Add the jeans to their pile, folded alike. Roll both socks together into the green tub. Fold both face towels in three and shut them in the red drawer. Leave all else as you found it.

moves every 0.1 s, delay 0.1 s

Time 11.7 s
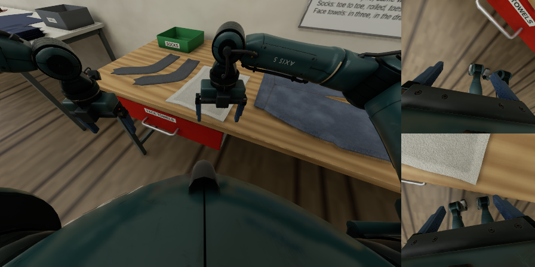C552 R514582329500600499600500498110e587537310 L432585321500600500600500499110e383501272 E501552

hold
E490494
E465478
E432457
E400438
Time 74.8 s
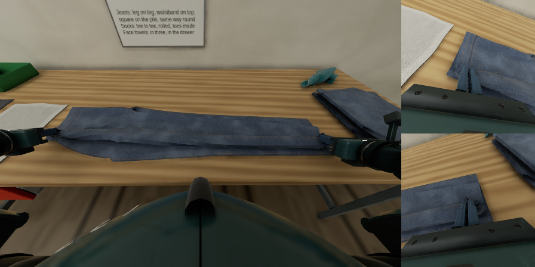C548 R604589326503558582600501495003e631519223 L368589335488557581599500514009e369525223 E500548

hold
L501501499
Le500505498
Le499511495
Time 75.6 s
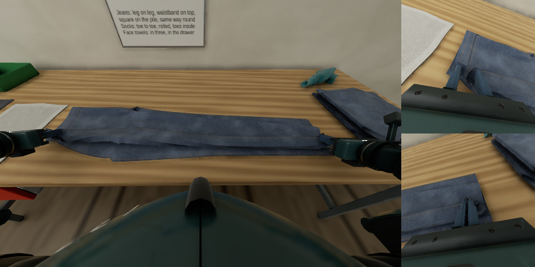C548 R604589326504558582600500495003e631519223 L368590335488557581599500514033e368530221 E500548

L500500500500500500517e500510496
L500499500e500506497
L500499497
L500494488
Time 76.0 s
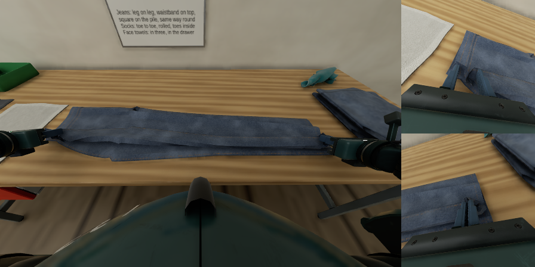C548 R604589326504558582600500495003e631519223 L368589335488557581599500514045e368534219 E500548

L500487480
L500484477
L500485477
L500485477
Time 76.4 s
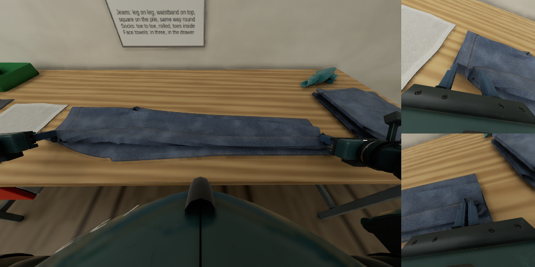C548 R604589326504558582600500495003e631519223 L368585328488557581599500514050e371530212 E500548

L500485479498500500500
L501485489493500499500
L502484499488500498500e503473510
L504484504485500498500e498484515
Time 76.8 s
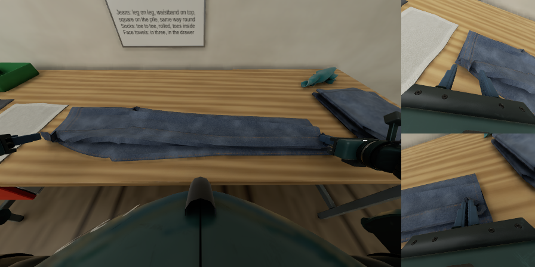C548 R604589326504558582600500495003e631519223 L368578320488560579599500515050e376519206 E500548

L504483503485500498500e496493514
L504483503486500498500e495497515
L504483503486500498500
L504483503486500498500
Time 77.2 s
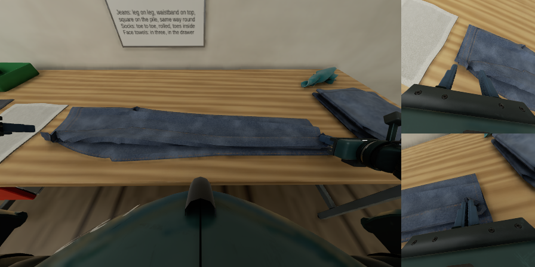C548 R604589326504558582600501495003e631519223 L370570321491578562599500514050e374515214 E500548

L503484502487500498500
L502490501492500499500
hold
hold
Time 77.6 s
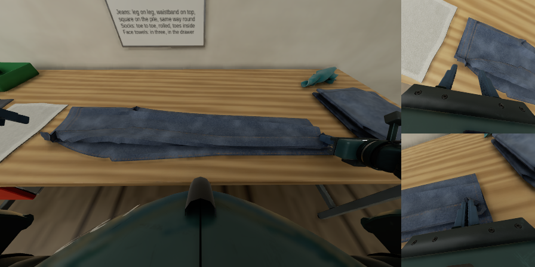C548 R604589326504558582600500495003e631519223 L371565322493586550599500514050e372516219 E500548

hold
hold
L510506512494502499510
L520512523488503499520
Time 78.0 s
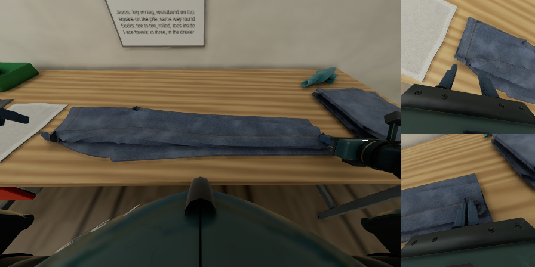C548 R604589326504558582600501495003e631519223 L372565322492587549599501514051e372516220 E500548

L522515527487503499500
L519512523489503500500
L518511521489503499510e500573561
L521513525488502499500e513563569
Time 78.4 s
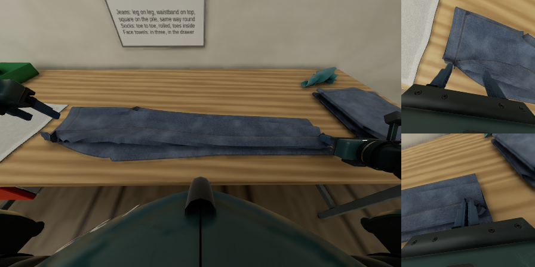C548 R604589326504558582600501495003e631519223 L381570333496594533600501509074e366535242 E500548

L525513529487503499511e521541568
L527514529486504500500e524520561
L526513528486505500511e524503554
L525512528486504500500e524494547
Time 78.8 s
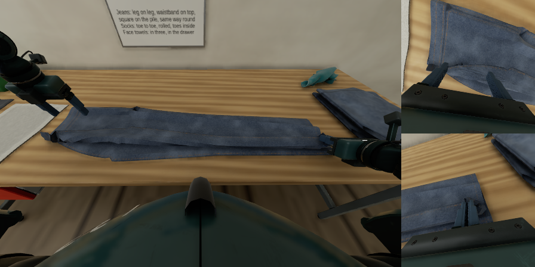C548 R604589326504558582600500495003e631519223 L392577346499599511600500503098e376554274 E500548

L520516524489503499500e520492536
L510524516494502500500e509494515
L503530511e502498503
L500532509
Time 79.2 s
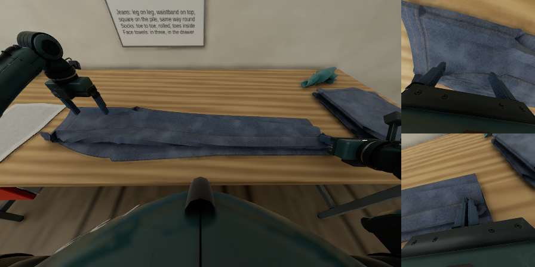C548 R604589326504558582600501495003e631519223 L397585353500600499600500500100e381552284 E500548

L500529506
L500525500
L500516497
L500507497
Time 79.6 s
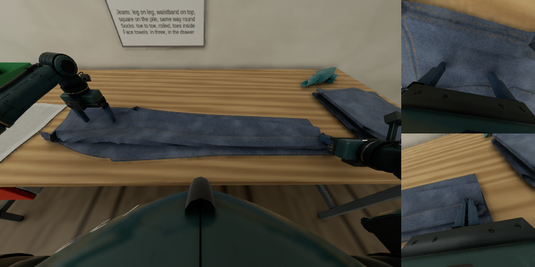C548 R604589326504558582600501495003e631519223 L397597355500600499600500500100e382554284 E500548

hold
L500500500
hold
L500500496
L500500486
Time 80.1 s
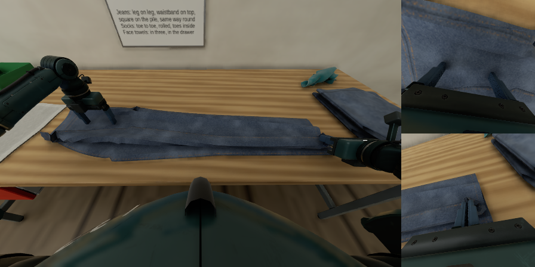C548 R604589326504558582600500495003e631519223 L397597354500600500600500500100e381555283 E500548

L500500479
L500500476
L500500476
L500500477
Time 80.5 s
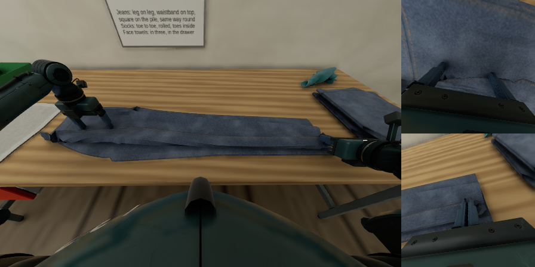C548 R604589326504558582600501495003e631519223 L397597346499600500600501500100e377555276 E500548

L500500476
L500500476
L500499477502500499500
L500499479505500499500
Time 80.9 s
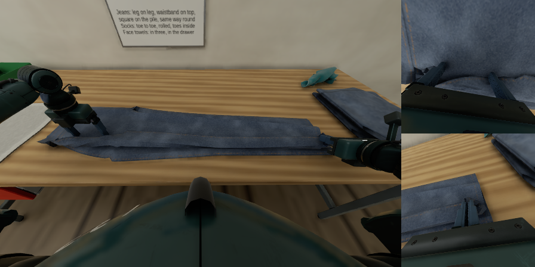C548 R604589326504558582600501495003e631519223 L397597334500600501600500500100e371552264 E500548

L500498480508500500500
L500497481509500500500
L500497481509500500500
L501497481509500500500
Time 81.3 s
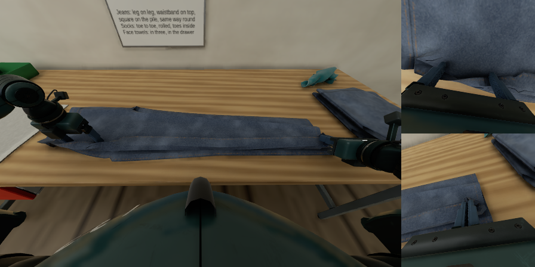C548 R604589326504558582600501495003e631519223 L397596327500599512600500500100e367546254 E500548

L501498479509500499500
L500499478508500499500
L500499477508500500500
L500500477507500500500
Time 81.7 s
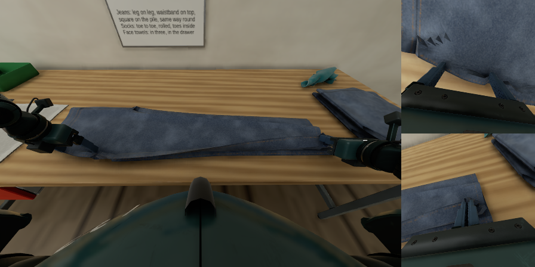C548 R604589326504558582600501495003e631519223 L397596317500596527600500500100e366532235 E500548

L500500477507500500500e507474467
L500499477508500500500e510477467
L500499481507500500500
L500499490
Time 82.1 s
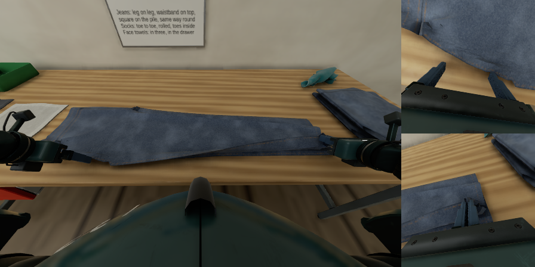C548 R604589326504558582600501495003e631519223 L397595308500593536600500500100e369524224 E500548

hold
hold
hold
hold
R499489507506500499500 L502493500
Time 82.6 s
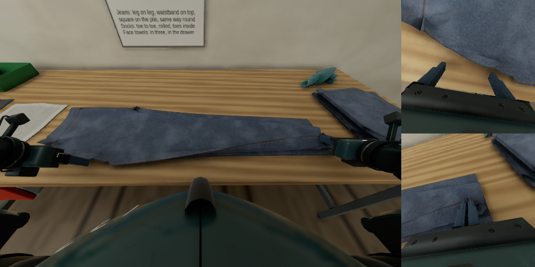C548 R604589326504558582600501495003e631519223 L397595307500593538600500500100e370521220 E500548

R497477514511500499500 L503485500
R497473517513500499500 L503481499
R497474518513500499500 L503481500
R497482517511500500500 L506478504497500500500
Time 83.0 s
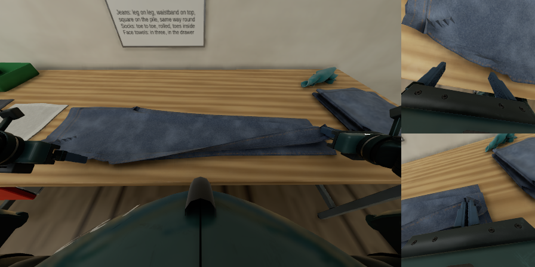C548 R603581331504547588600500495003e632522222 L398590307500593538600500500100e371521219 E500548

R498491515509500500500 L510476507494500500500
R498495515509500499500 L512475509493500500500
R498495515509500499500 L511474509493500500500
R498494514508500500500 L511474509493500500500
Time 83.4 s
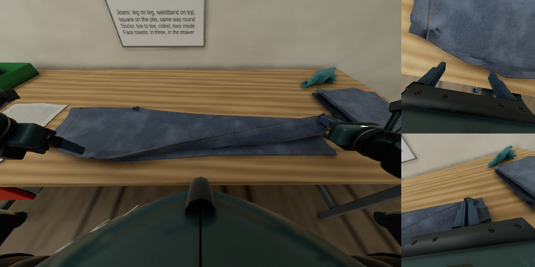C548 R602576338504533594600500495003e634528225 L402580309500595531600500500100e368525225 E500548

R498494514508501500500 L511475509493500500500
R498495515508501500500 L511475509493500500500
R498495514508500499500 L511476508493500500500
R499497508 L507484505
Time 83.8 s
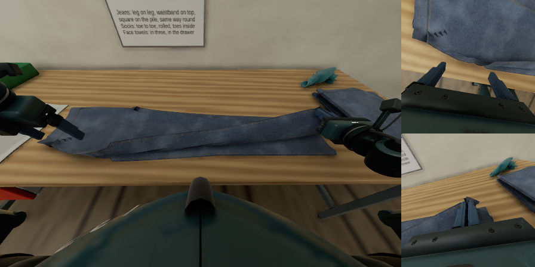C548 R601574344505522597600500495003e635533231 L407569313500598521600500500100e366537242 E500548

R500499502502500500500 L502495502498500501500
R500499500
hold
L500500500
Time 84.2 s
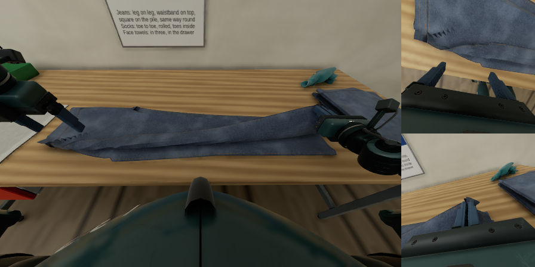C548 R600573346505517598600500495003e635535233 L409565315500599517600500500100e367543252 E500548

hold
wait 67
R499491509495501500500
R498482518490503501500
R496477522488503501500
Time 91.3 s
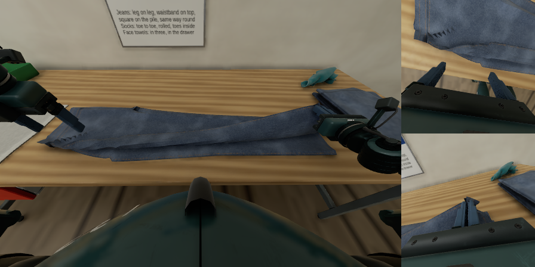C548 R600570349506522597600500494003e635536235 L409565315500599517600500500100e367543252 E500548

R496477521489502501500
R497478521489502501500
R496480522489502501500
R495487525492502500500
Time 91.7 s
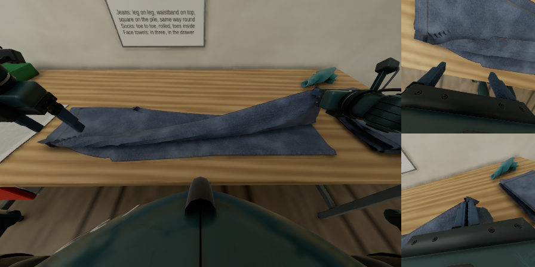C548 R598562357508536593600500491003e635539243 L409565314500599517600500500100e367543252 E500548

R495493529497501500500
R495497531
R496499529
R499507519
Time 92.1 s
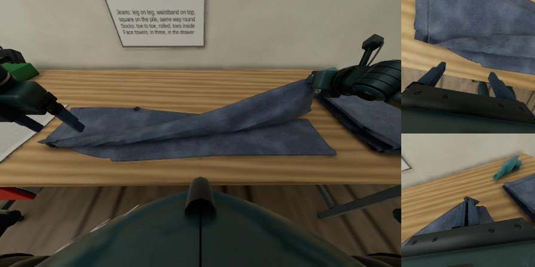C548 R596558369509543590599500490003e633545257 L409565314500599517600500500100e367543252 E500548

R503515507
R505520500
R505520497
R505519489
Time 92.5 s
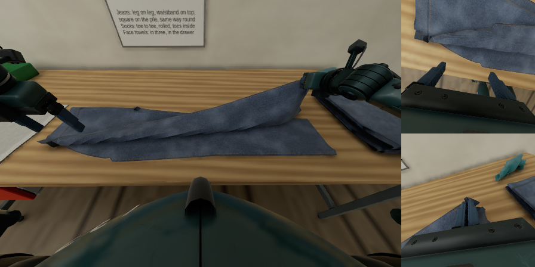C548 R596563374509542590599500490003e632548261 L409565315500599517600500500100e367543252 E500548

R506518479
R508517474
R507517474
R506514475
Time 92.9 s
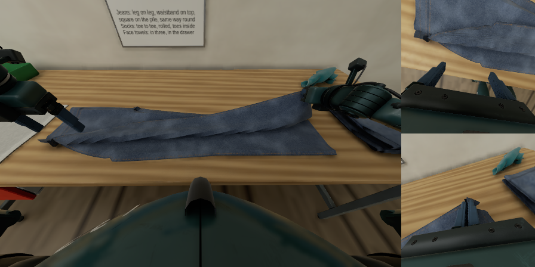C548 R599571366509542590599500490003e634546253 L409565315500599517600500500100e367543252 E500548

R505511475
R504510475
R504510475
R504510474
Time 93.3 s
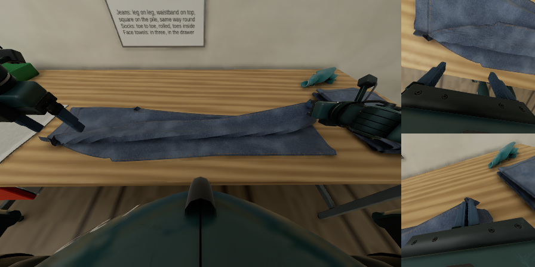C548 R601576355509542590599500490003e635540243 L409565314500599517600500500100e367543252 E500548

R503509476
R502506486
R501502495
L500500500
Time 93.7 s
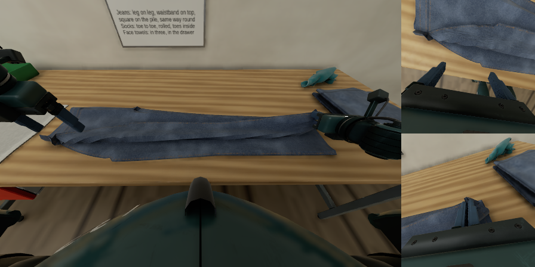C548 R603580346509542590599500489003e635534235 L409565315500599517600500500100e367543252 E500548

R500500500
hold
hold
R500500500500500500513
R500500499500500500530e501502497
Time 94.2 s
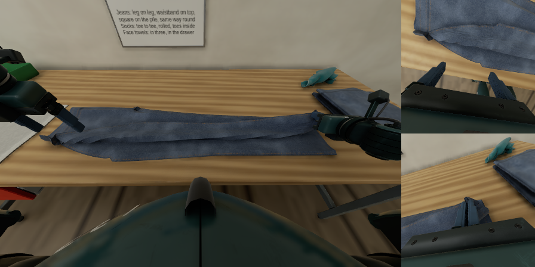C548 R603580346509542590599500489004e635534235 L409565314500599517600500500100e367542252 E500548

R500500498
R500500498500500500532
R500500498
R500499496499499500500
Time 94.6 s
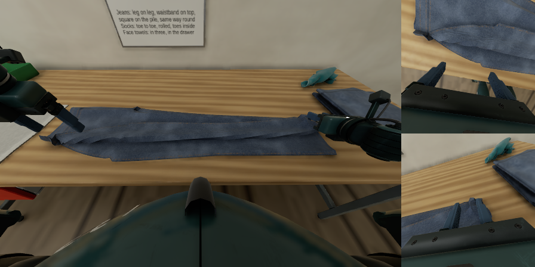C548 R603580345510542590599500489040e635534234 L409565314500599517600500500100e367542252 E500548

R501495484495499500500
R502491472491498501500
R502489466489498501500
R501489465488498501500
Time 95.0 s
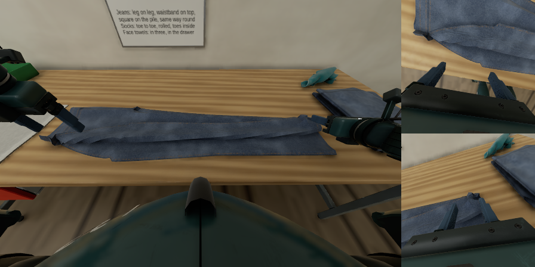C548 R603577337507550586600500492050e634528228 L409565314500599517600500500100e367542252 E500548

R501489465488497501500
R501488467488497501513e477457475
R499488482487498501500
R496489498485499500524
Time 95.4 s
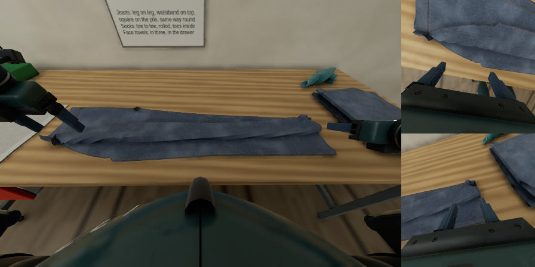C548 R604572323504565576600500495056e627512215 L409565314500599517600500500100e367542252 E500548

R494490507485499500500
R493490507485498501518
R493489506485498501500
R493488506485498501516
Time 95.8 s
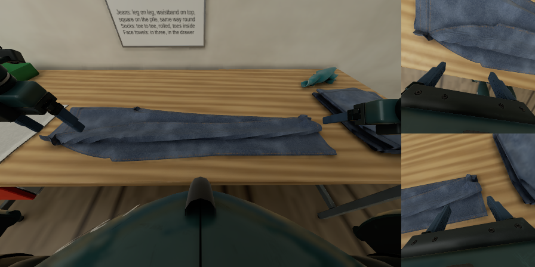C548 R602567325502580560600499498087e624502223 L409565314500599517600500500100e367542252 E500548

R493488506485498501500
R494489505487499501500
R496493503492499500500
hold
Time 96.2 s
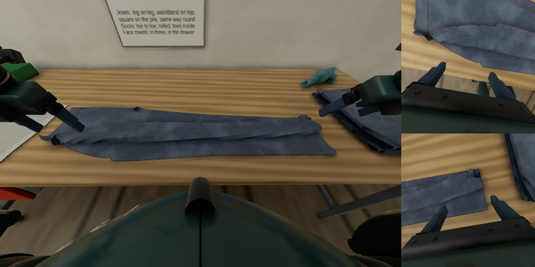C548 R599562327500591542600500500100e626502234 L409565314500599517600500500100e367542252 E500548

R500499500500500500500
hold
R500501503 L500501502
R498506513496500500500e504507521 L498506514499500500500
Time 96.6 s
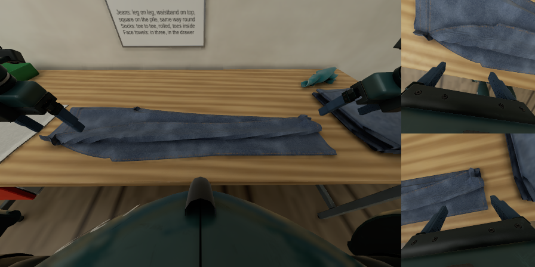C548 R599562327500591542600500500100e626502235 L409565314500599517600500500100e367542252 E500548

R495512524492500500500e501503540 L495511527497500500500
R494517532490500500500e490491550 L494514536496500500500e509513531
R493518536490500500500e480483555 L493515538496500500500e510508531
R492519537489500500500 L493515540496500500500e512504532
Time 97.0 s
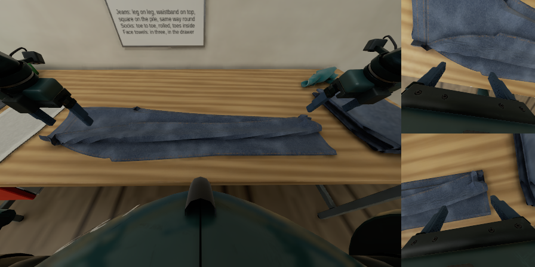C548 R597567338500595531600500500100e624501249 L407569326500599513600500500100e369547261 E500548

R492519538488500500500 L494516541495500500500e513502531
R492519538488500500500 L493517542496500500500e514501530
R492519537489500500500e474514554 L493516541496500500500e517502531
R492518538489499500500e475523552 L493516542496500500500e520503533
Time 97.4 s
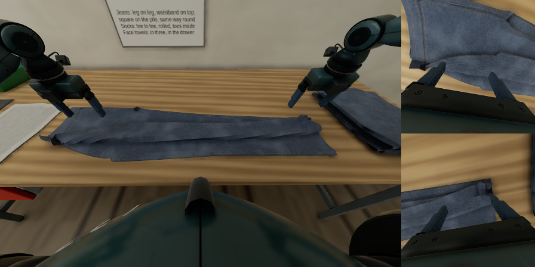C548 R594576356501599512600500500100e611499280 L403577345500600505600500500100e377549278 E500548

R492519538489500500500 L493516542496500500500
R493521531492500500500 L494519534497500501500
R496524520496500500500 L497522522
R500525511 L499525512
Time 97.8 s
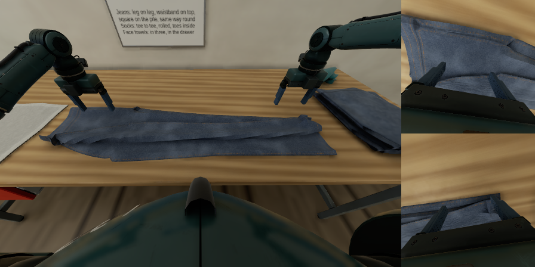C548 R591584368500600500600500501100e601508295 L401584358500600499600500500100e384550288 E500548

R501526509 L500526508501500500500
R501524504 L500525504
R500520496 L500521497
R500513492 L500514493
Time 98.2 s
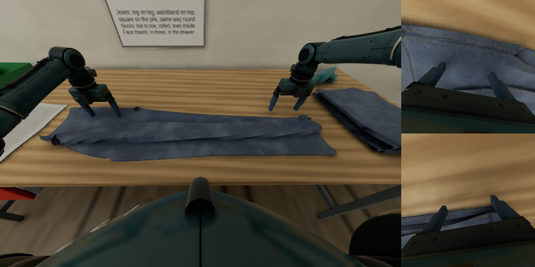C548 R591596370500600499600500500100e599515300 L401596361500600500600500500100e386555289 E500548

L500507495
hold
hold
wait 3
R501500490 L500500489
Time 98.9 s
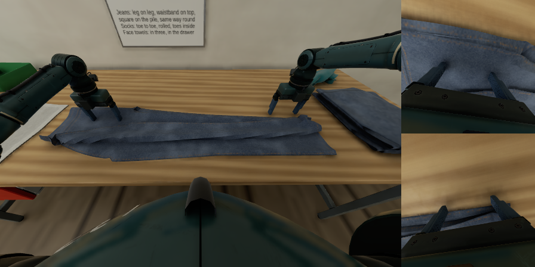C548 R591597369500600500600500500100e600515299 L401598360500600500600500500100e385555287 E500548

R501500480 L500500478
R500499475 L500499473
R500499474 L500500473
R501500475 L500501473
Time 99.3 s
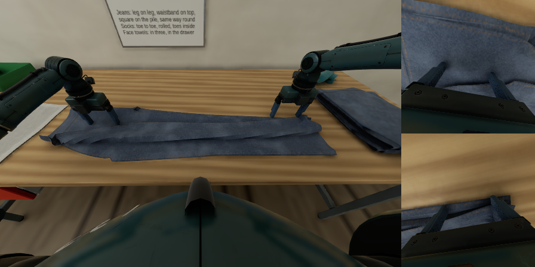C548 R591597362500600500600500500100e604512295 L401597352500600500600500500100e380556281 E500548

R501500475 L500500473
R501500475 L500500474
R501500475500500500500 L500500474
R501499477503500500500 L500499477502500500500
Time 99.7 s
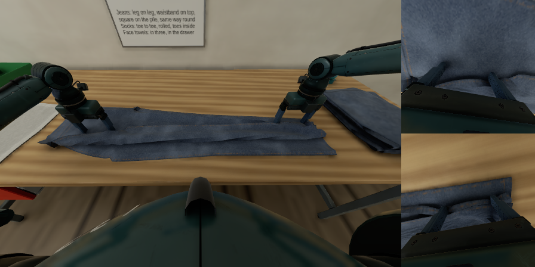C548 R591597350500600500600500500100e611507285 L401598340500600501600500500100e373554269 E500548

R501498478505500500500e513491477 L500498480505500499500
R501498479506500500500e512492476 L500498482507500499500
R501499480507500500500e513495475 L500499483507500500500
R500499480507500500500 L500498483507500500500
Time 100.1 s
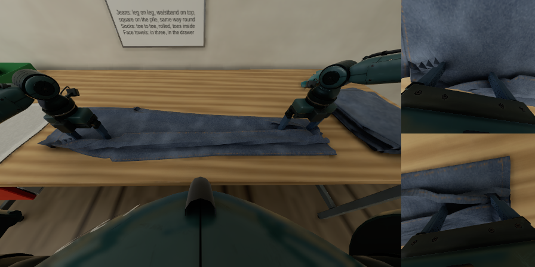C548 R591596341500600508600500500100e617504274 L401597331500600508600500500100e369549258 E500548

R500498480507500500500 L500497483507500500500
R501498479507500500500 L500498482507500500500
R501498479506500500500 L500499482506500500500
R500499477503500500500 L500499480507500500500
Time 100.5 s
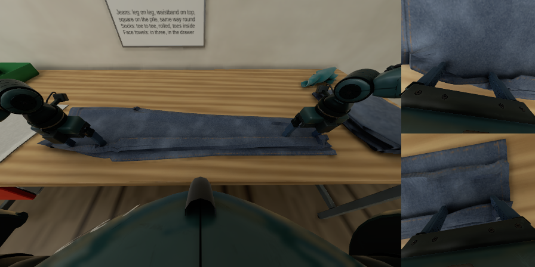C548 R591595333500598518600500500100e622504265 L401596325500598518600500500100e366543249 E500548

R500500474501500500500 L500499478507500500500
R501500473 L499499477507500500500
R501500473e507503475 L499500476508500500500e505474464
R500500473e504500476 L500500476508500500500e507475465
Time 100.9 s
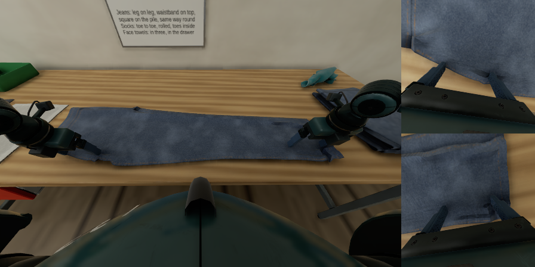C548 R591595322500598521600500500100e626506254 L401595316499596528600500500100e366532235 E500548

R500499474e502497477 L501498478507500499500
R500490483 L501490485504500499500
R501481492 L500480493
R500476496 L499476497
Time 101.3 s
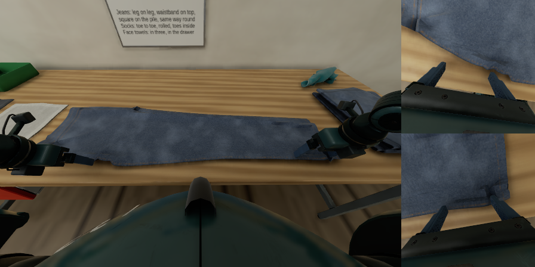C548 R591592312500598521600500501100e627504243 L401592307500593538600500500100e370521220 E500548

R500477497 L500477498
R500486498 L500486499
R501495500
hold
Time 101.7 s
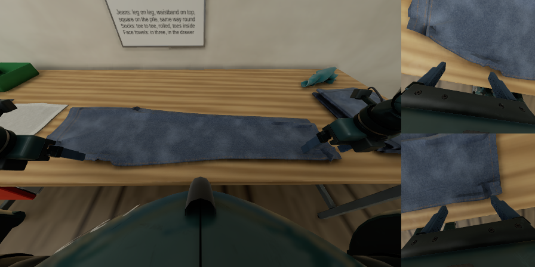C548 R591585311500598521600500501100e626501239 L401585306500593538600500500100e371520218 E500548

L500500500
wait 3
R500500501
hold
hold
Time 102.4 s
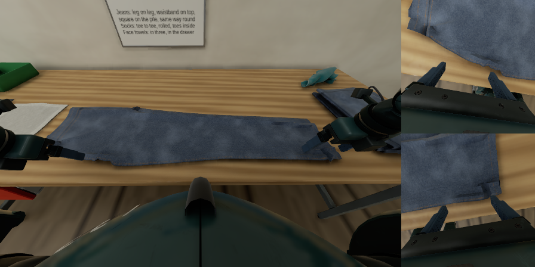C548 R591584311500598521600500501100e626501240 L401585306500593537600500500100e371520218 E500548

hold
B505501500
B517505501
B531509502
B541512503
